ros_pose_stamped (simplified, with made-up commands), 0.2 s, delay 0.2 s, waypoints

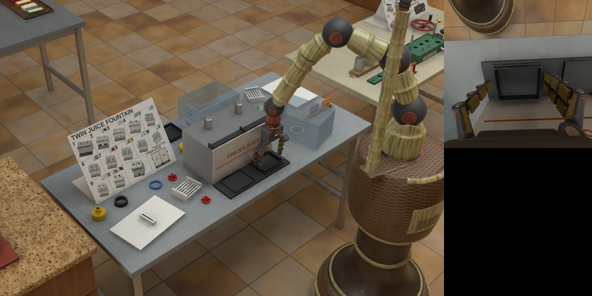R 381 398 45, 3 1 -100, -27 96 0, 120. Base. Camera -1303 1460 1616, 71 -35 -61, -44 -90 1
pose: {position: {x: 0.3807, y: 0.3976, z: 0.0451}, orientation: {x: -0.138, y: 0.990, z: 0.002, w: 0.016}}
gripper: {position: 0.1202}
base: {forward: 0.0000, left: 0.0000, turn_left: 0.000}

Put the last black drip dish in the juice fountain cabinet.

pose: {position: {x: 0.4210, y: 0.3891, z: 0.1951}, orientation: {x: -0.191, y: 0.981, z: 0.002, w: 0.016}}
gripper: {position: 0.1282}
